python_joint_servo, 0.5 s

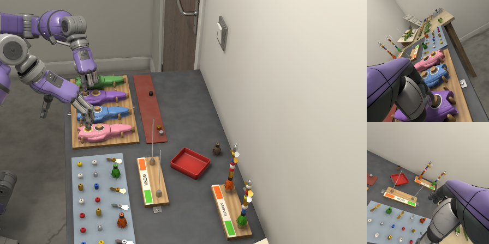R joints 129 59 -61 107 -103 98 -136, 518 -256 302, 0 0 -100, 100 0 0, 96, tips 15 -12 123, 21 106 124, 4 106 125, -13 107 122. L joints 53 56 -16 122 83 -70 -21, 453 175 65, 9 -14 -99, -50 85 -17, 0, tips 21 -43 80, 18 -44 123, 6 -43 75, -10 -40 66. Torso joints 380. Base. Camera 828 -1164 1088, -2 76 -65, 100 7 6
right.servo_j([2.243, 1.023, -1.062, 1.864, -1.793, 1.711, -2.382])
right.gripper.move(0.096)
right.move_thumb(0.015, -0.012, 0.123)
right.move_index(0.021, 0.106, 0.124)
right.move_middle(0.004, 0.106, 0.125)
right.move_ring(-0.013, 0.107, 0.122)
left.servo_j([0.919, 0.972, -0.288, 2.123, 1.441, -1.214, -0.363])
left.gripper.move(0.000)
left.move_thumb(0.021, -0.043, 0.080)
left.move_index(0.018, -0.044, 0.123)
left.move_middle(0.006, -0.043, 0.075)
left.move_ring(-0.010, -0.040, 0.066)
torso.move(0.380)
base.move(0.000, 0.000, 0.000)

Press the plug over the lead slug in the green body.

right.servo_j([2.246, 1.021, -1.062, 1.861, -1.793, 1.713, -2.383])
left.servo_j([0.925, 0.971, -0.287, 2.126, 1.440, -1.218, -0.360])
left.move_thumb(0.021, -0.044, 0.080)
left.move_index(0.017, -0.048, 0.125)
